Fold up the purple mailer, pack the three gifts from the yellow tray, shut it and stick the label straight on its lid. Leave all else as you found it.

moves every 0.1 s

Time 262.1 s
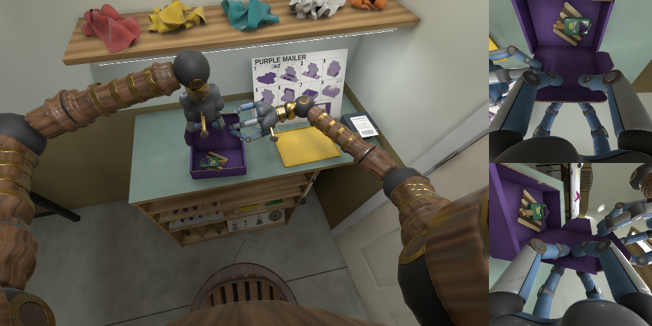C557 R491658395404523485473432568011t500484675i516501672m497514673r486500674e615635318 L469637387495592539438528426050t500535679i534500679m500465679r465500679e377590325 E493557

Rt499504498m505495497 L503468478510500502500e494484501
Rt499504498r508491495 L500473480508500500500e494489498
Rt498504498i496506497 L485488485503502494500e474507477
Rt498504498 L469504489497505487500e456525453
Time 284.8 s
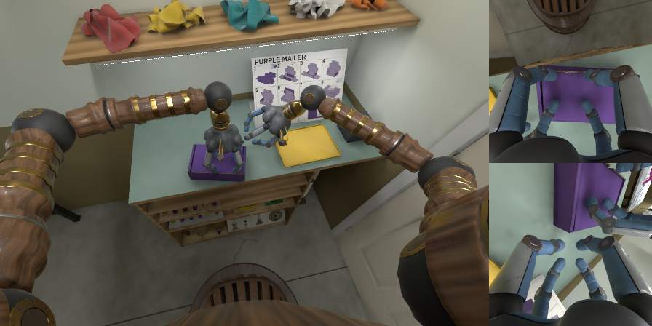C557 R511670394431572507448444564036t500472678i527500678m500527678r473500678e633620314 L484673365500599486431490429076t500549679i549500679m500453678r454499678e389593332 E493557

R531475459511504498500t500507498i490500497m500491497r509500497e538496452 L492492509501497499500t500494500i495500500m499504501r504500501
R530476459511504498500t500510495i484500492m500484492r515500492 L483473504502498495500t500489500i489500500m500509501r510501501
R522480467508503498500t500499501i501500501m500501501r499500501 L472467501503500491500t500488500i488500500m501513500r513501500e460484480
R509490483t500502499i497500499m500497499r503500499 L459479502505501487500t500488500i488500500m501513499r514501499e448491466
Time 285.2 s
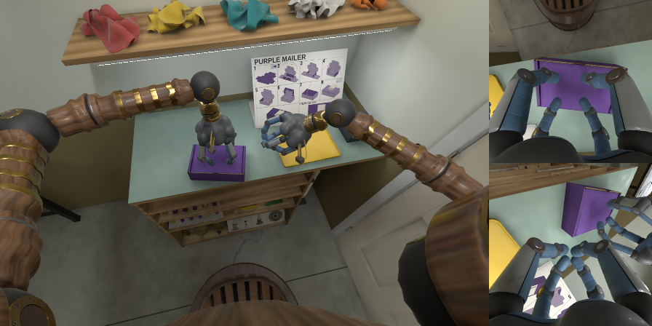C557 R524659379434571523450435558013t500482675i514500673m500514673r485500673e647619292 L477664368508599489432497427059t500539679i540500679m500461679r461500680e379589327 E493557

R500498496500500500500t500494504i511500506m500510506r490500506 L451492505506501484500t500488500i488500500m500513499r514500499e444509451
L448496507506500483500t500488500i488500500m500513500r513500500e447519443
L448496507506500483500t500488500i487500500m500512500r511500500e455522440
L446495507507501482500t500495500i494500500m500506500r506500500e462525437
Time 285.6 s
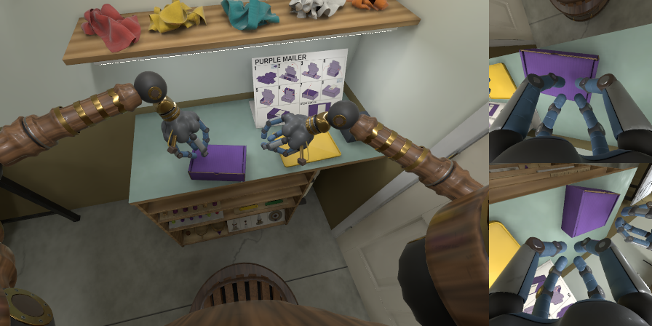C557 R525659378434571524450435558028t500476679i524500678m500523678r476500678e649619291 L457662371532595498434521428029t500524679i526500679m500475679r476500679e356595303 E493557

L444495506507501481500t500496499i494500499m500505499r504500499e469528435
L442496506507500480500t500496498i495500497m500506497r506500497e479531438
L443496508507500481500t500499500i498500500m500502500r501500500e489531446
R500500499 L461498506505500487500t500499500i497500499m500503499r503500499e497521468
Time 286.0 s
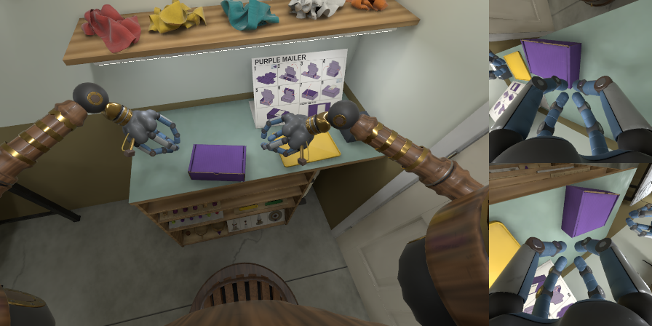C557 R525659378434571523450435557028t500476679i525500679m500524678r476500679e649619292 L433659375558581508443547433018t500519678i520500678m500482678r482500678e346608277 E493557

L486500502t500495497i492500496m500508496r508500496e500508490
Lt500500501i500500501m500499501r499500501e500501501
L503499499500500501500t500501501i502500502
Lt500503502
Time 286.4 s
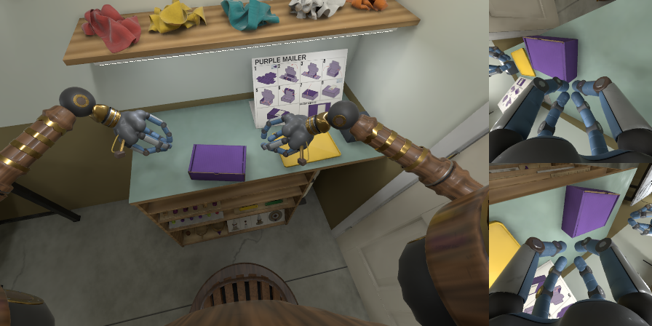C557 R525659378434571523450435558028t500476679i525500679m500524679r476500679e648619292 L429659376562578509445551433017t500519678i518500678m500483678r483500678e346610273 E493557

hold
Lm500499500
R501499499 L501499498
R501499499
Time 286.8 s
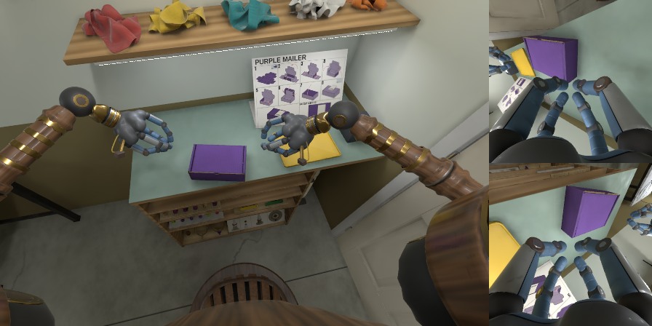C557 R525659378434571523450435558028t500476679i525500679m500524679r476500679e649619292 L430659376561578509445551433020t500520679i519500679m500480679r481500679e346610273 E493557

hold
hold
B498500498
B489501492
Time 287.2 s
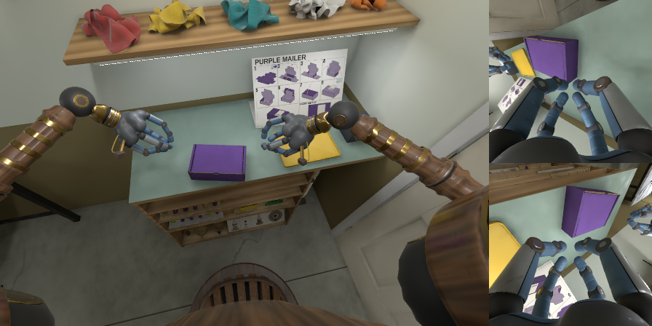C557 R525659378434571523450435558028t500476679i525500679m500524679r476500679e649619291 L430659376561578509445550433020t500520679i519500679m500480679r481500679e346610273 E493557

B476502482
B462504471
R502496494 B451505463
B444506458
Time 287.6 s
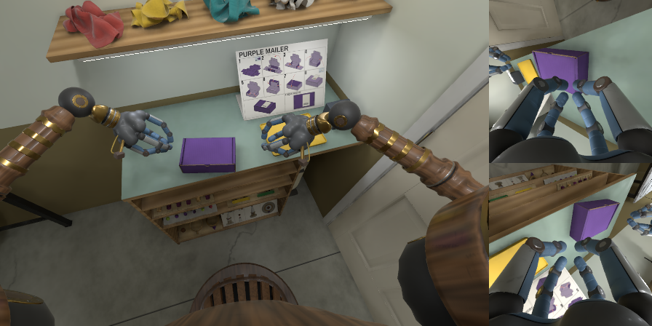C557 R525659377434571523450435558029t500476679i525500679m500524679r476500679e649619290 L430659374562578509445550433020t500520679i519500679m500480679r481500679e346610271 E493557

B441507455
B442507455
B447506458
B455505465
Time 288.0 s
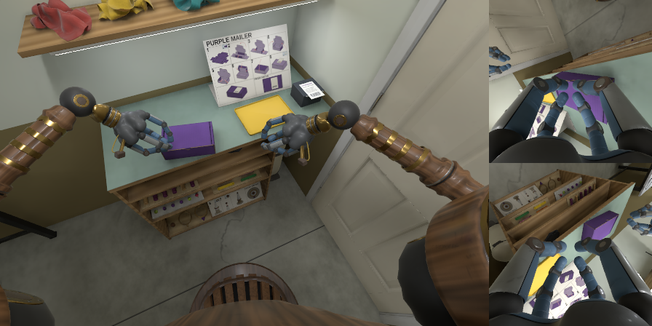C557 R525659378434571523450435557029t500476679i525500679m500524679r476500679e648619293 L429659376561578509445550433020t500520679i519500679m500480679r481500679e345610274 E493557

B466504474
B479502484
hold
hold
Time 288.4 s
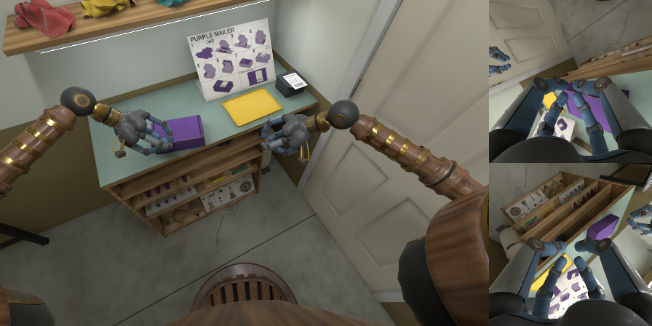C557 R525659379434571524450435557029t500476679i525500679m500524679r476500679e648619294 L429659377561578509445551433020t500520679i519500679m500480679r481500679e346610276 E493557

hold
hold
hold
hold
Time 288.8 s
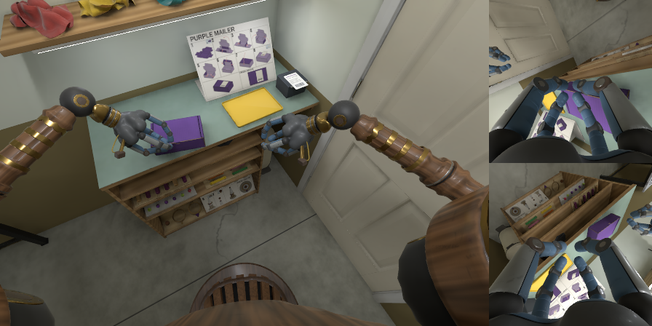C557 R525659378434571523450435558029t500476679i525500679m500524679r476500679e649619291 L430659375561578509445550433020t500520679i519500679m500480679r481500679e346610273 E493557

hold
hold
hold
hold
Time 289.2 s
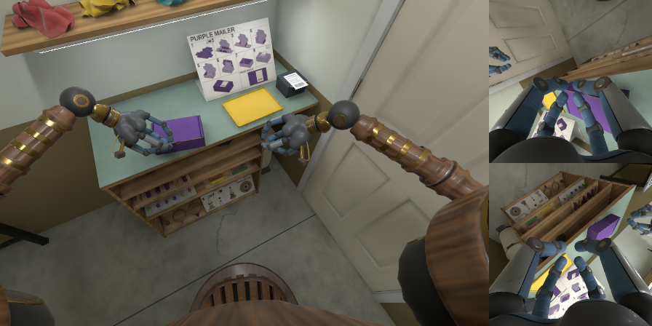C557 R525659378434571523450435558029t500476679i525500679m500524679r476500679e649619292 L430659376561578509445550433020t500520679i519500679m500480679r481500679e346610273 E493557

R514501520509501497500 L489499510499498500500
R528503542518501494500 L478499521498496501500
R533504551521501493500 L474499526498495501500
R533505552521501493500e500501498 L475499526498495501500e502489518
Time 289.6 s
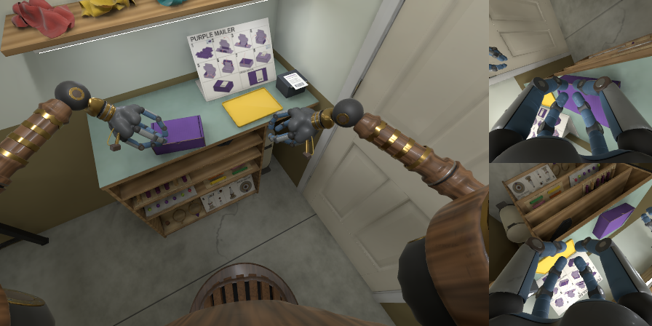C557 R535660394439570538446428544029t500476679i525500679m500524679r476500679e649619291 L422659384560579510448548430020t500520679i520500679m500480679r481500679e347608278 E493557

R533505551521502494500e499503498 L474499525498495501500e502488519
R534505550522502493500 L473499525498495501500e504489519
R534505550522502493500 L474499525498495501500
R533505551522502493500 L474499525498495502500
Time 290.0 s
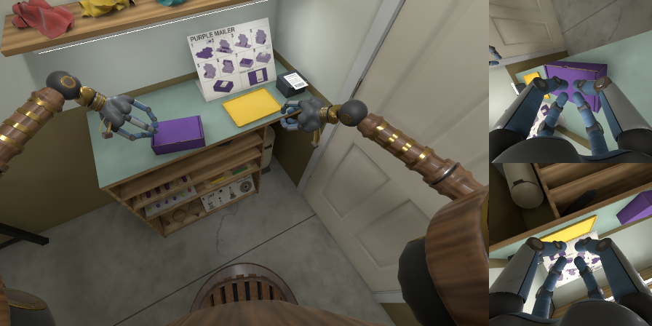C557 R549663417446560559439424521029t500476679i525500679m500524679r476500679e649620290 L410659395559580511453545424020t500520679i520500679m500480679r481500679e348604285 E493557

R533505551522502493500 L474499525498495502500
R533506551522502493500 L474500525498495502500
R533507550522502494500 L475500525499495501500e508488523
R533508549522502495500 L477499523499496501500
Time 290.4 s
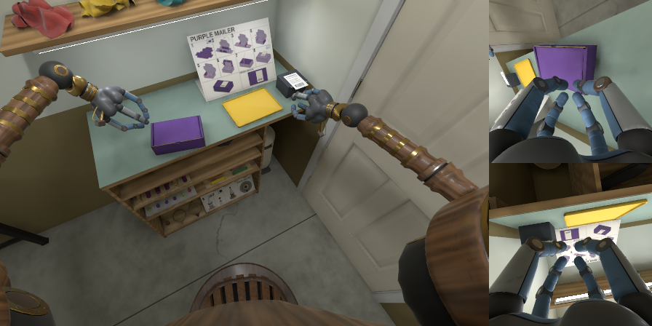C557 R564665440452543577431427498029t500476679i525500679m500524679r476500679e646622294 L399659407557581512458542420020t500520679i520500679m500480679r481500679e351599294 E493557

R530512542520503498500 L485498514499497501500
R527516535518503501500
R526517531517502503500e486491532
R524518528516502505500 L500499498
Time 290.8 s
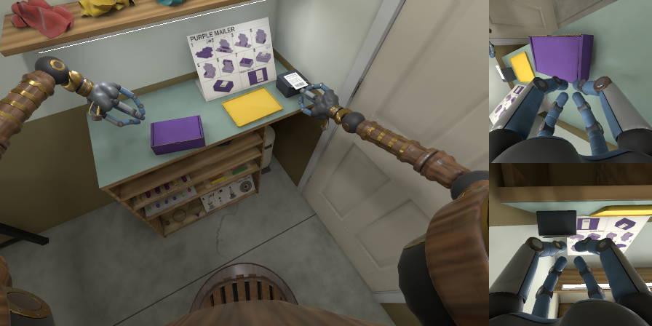C557 R576670458454521587431430480029t500476679i525500679m500524679r476500679e643616306 L395659410556582512459540418020t500520679i520500679m500480679r481500679e352597297 E493557

R520521523514501506500
R513516514509501504500
R505505504504501502500
hold
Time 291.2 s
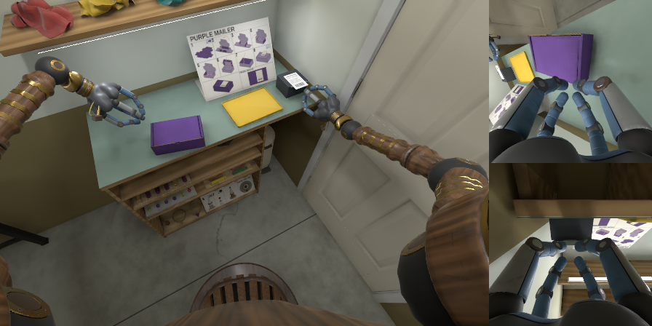C557 R582676464454505588436429471029t500476679i525500679m500524679r476500679e635619314 L395659410556582512459540418020t500520679i520500679m500480679r481500679e352597296 E493557

R500498498
hold
R495500508
R490499517
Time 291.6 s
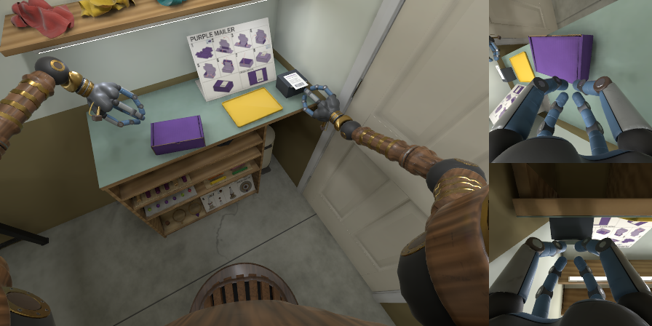C557 R581676466454505589436429471029t500476679i525500679m500524679r476500679e633619316 L395659411556582513459541418020t500520679i520500679m500480679r481500679e352597297 E493557

R487498522
R488498522t500502500i499500500m500499500r501500500
R490498517t500505500i495500500m500496500r504500500
R493498512
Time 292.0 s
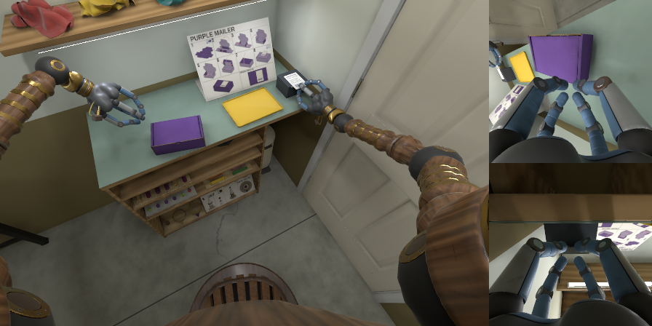C557 R576676475454505589436429471026t500478679i524500679m500523679r477500679e625618324 L395659410556582513459540418020t500520679i520500679m500480679r481500679e352597296 E493557

R496498506t500505500i495500500m500495500r505500500
Rt500505500i495500500m500495500r505500500
R500498499t500505500i495500500m500495500r505500500
Rt500505500i495500500m500495500r505500500
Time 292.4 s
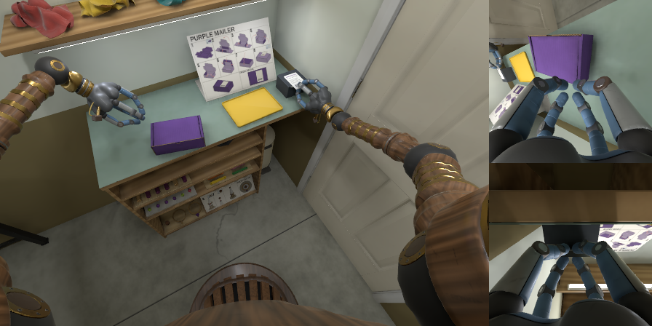C557 R575675478454505589435429471013t500484679i518500679m500517679r482500679e623618326 L395659410556582513459541418020t500520679i520500679m500480679r481500679e352597296 E493557

Rt500505500i494500500m500495500r505500500
Rt500505500i494500500m500495500r505500500
Rt500505500i494500500m500494500r506500500
Rt500501499i493500499m500499499r504500499
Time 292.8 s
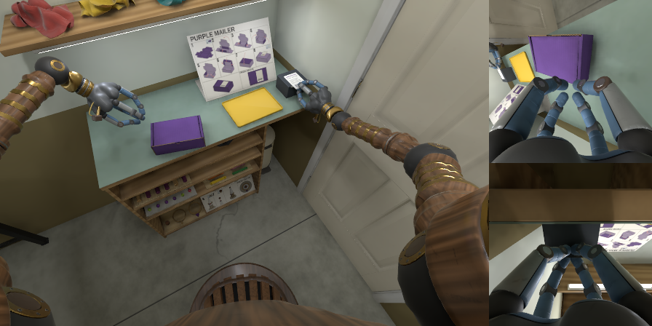C557 R575675478454505589435429471005t500489680i513500680m500513680r487500680e623618326 L395659410556582513459541418020t500520679i520500679m500480679r481500679e352597296 E493557

R500497499499500499500t500504498i494500497m500495497r505500497
R501494499497500498500t500509494i486500491m501486491r513500491
R502491498495500498500t500515491i479500485m501479487r521499486
R502489495494500497500t500516490i476499483m501477485r522499485
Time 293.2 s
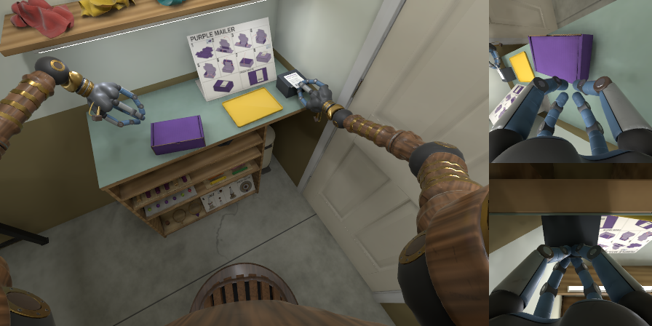C557 R575674477454510588434430474002t500490679i511501680m500512679r489501678e626616325 L395659410556582513459541418020t500520679i520500679m500480679r481500679e352597296 E493557

R504487492494500497500r521499486
R504483491494500497500i477499485
R504480491493499496500m500479487r520499487
R504478490492499496500
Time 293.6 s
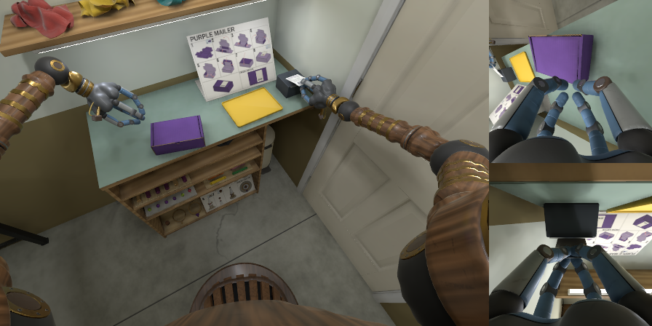C557 R577668474455521587430431481001t500490678i510501679m500511678r489500678e635609322 L395659410556582513459541418020t500520679i520500679m500480679r481500679e352597296 E493557

R505474490491500495500
R504471490491500495500
R502478493494499497500
R501491496497499499500
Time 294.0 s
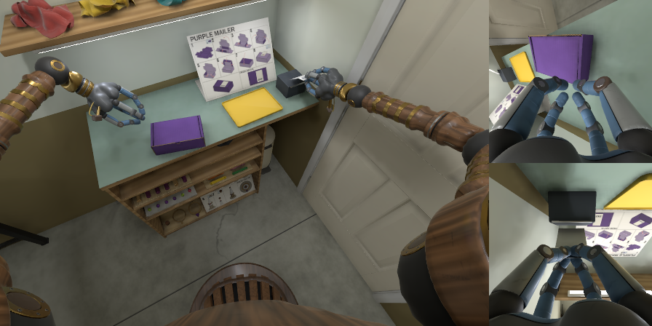C557 R579658471457533584426433489001t500490678i510500679m500511678r489500678e643596320 L395659410556582513459541418020t500520679i520500679m500480679r481500679e352597297 E493557

Rt500514491i479500486m500481488r518499489
R499500499t500511494i483500490m500486492r513499493
R498499498
R487499491 L502499499
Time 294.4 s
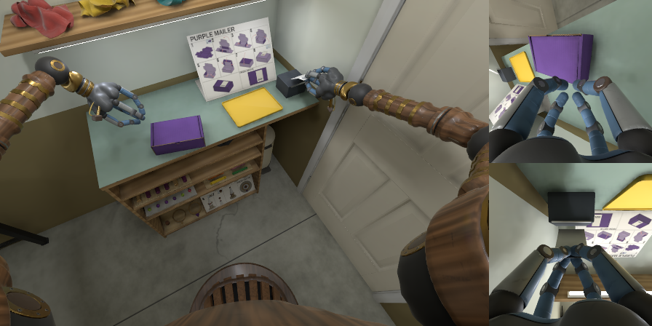C557 R579658470457534583426434489001t500490679i511501679m500511678r489500678e643594320 L395659410556582513459541418020t500520679i520500679m500480679r481500679e352597296 E493557

R473499484500501500500t500511493r514499492 L503499499
R466499480500502500500i483500489e490551481 L505499499
R462498478500503500500t500512492i482500488m500485491r515499491e485550482 L505500500
R456497476500503500500t500514492i480500487m500483490r517499490e478553482 L506501500
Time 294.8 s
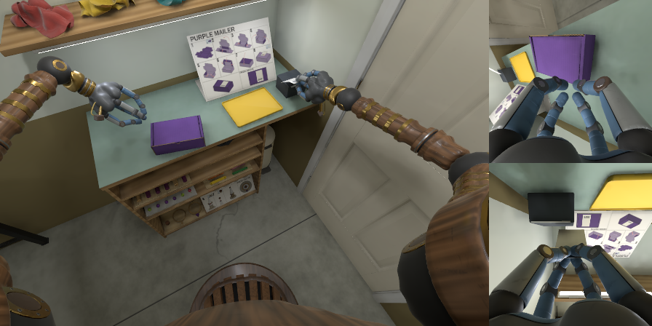C557 R565658463459535584426434491001t500490678i511501679m500511678r489500678e640613312 L397659411556582513459541418020t500520679i520500679m500480679r481500679e353597297 E493557

R451498473500503500500t500516490i477500484m500480487r520499487e471556482 L506501500
R447498470501503500500 L506500500
R445498469501503500500 L507499500
R444498469500503500500r519499488 L508500500
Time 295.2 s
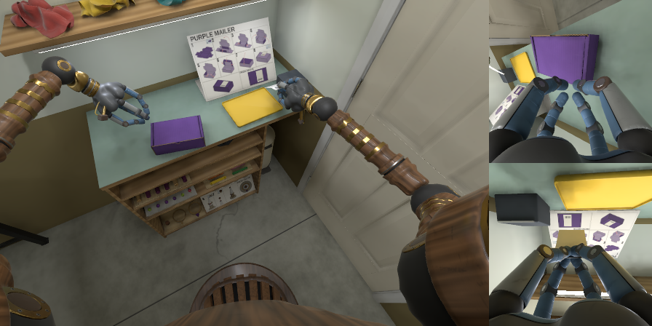C557 R543657451463535586425434495001t500491678i510501679m500511678r489500678e627636303 L400660411556582512459540418020t500520679i520500679m500480679r481500679e353598298 E493557

R443499469500503500500 L507500500
R444500469500503500500 L507500501
R443499470500503500500e456529494 L507500501
R443499470500503500500e456525496 L508500500
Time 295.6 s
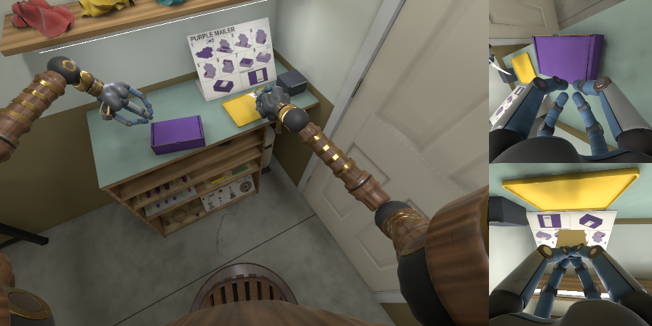C557 R518657438466536587425434498001t500491678i510501679m500511678r489500678e609652299 L403660412556582513459541418020t500520679i520500679m500480679r481500679e355599299 E493557

R443500471500503500500e455523497 L508500500
R443501472500503500500t500515491i478500486m500482490r517499490e454519498 L508500500
R443501472500503500500i477500485m500482489r518499489e455515501 L508500500
R443501472500503500500t500516490i476500484m500481488r519499488e457511504 L509500500
